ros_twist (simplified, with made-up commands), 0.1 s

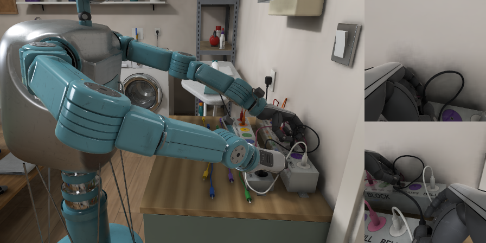R 620 -197 49, 7 70 -71, 100 -9 1, 9, tips 18 30 106, 18 64 108, 7 43 70. L 727 -103 85, 35 -62 -70, -88 -48 -2, 7, tips 18 -31 107, 18 -63 108, 6 -44 71. Base. Camera 445 -842 436, -7 93 -37, 100 7 0

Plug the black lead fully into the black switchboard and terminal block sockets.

right_twist: {linear: {x: 0.000, y: 0.000, z: 0.000}, angular: {x: 0.00, y: 0.00, z: 0.00}}
right_gripper: {position: 0.009}
right_thumb: {thumb_x: 0.014, thumb_y: 0.002, thumb_z: -0.002}
right_index: {index_x: 0.000, index_y: 0.000, index_z: 0.000}
right_middle: {middle_x: 0.000, middle_y: 0.000, middle_z: 0.000}
left_twist: {linear: {x: -0.006, y: 0.008, z: 0.006}, angular: {x: 0.00, y: 0.00, z: 0.00}}
left_gripper: {position: 0.008}
left_thumb: {thumb_x: 0.004, thumb_y: -0.014, thumb_z: 0.000}
left_index: {index_x: 0.000, index_y: 0.000, index_z: 0.000}
left_middle: {middle_x: 0.000, middle_y: 0.000, middle_z: 0.000}
cmd_vel: {linear: {x: 0.000, y: 0.000}, angular: {z: 0.00}}
